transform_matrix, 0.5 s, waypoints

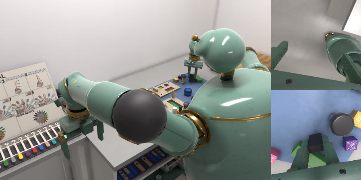R 569 -466 53, 1 0 -100, 88 47 0, 27. L 328 437 217, 0 0 -100, 0 -100 0, 110. Base. Camera -184 672 745, 64 -56 -52, -66 -75 0
right matrix: -0.472 0.882 0.005 0.569 0.882 0.472 -0.004 -0.466 -0.006 0.003 -1.000 0.053; gripper: 0.027
left matrix: 1.000 0.000 -0.003 0.328 0.000 -1.000 0.000 0.437 -0.003 0.000 -1.000 0.217; gripper: 0.110
base: 0.000 0.000 0.000

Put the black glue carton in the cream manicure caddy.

right matrix: -0.427 0.904 0.007 0.552 0.904 0.427 -0.001 -0.443 -0.004 0.006 -1.000 0.124; gripper: 0.000
left matrix: 1.000 0.000 -0.003 0.328 0.000 -1.000 0.000 0.438 -0.003 0.000 -1.000 0.217
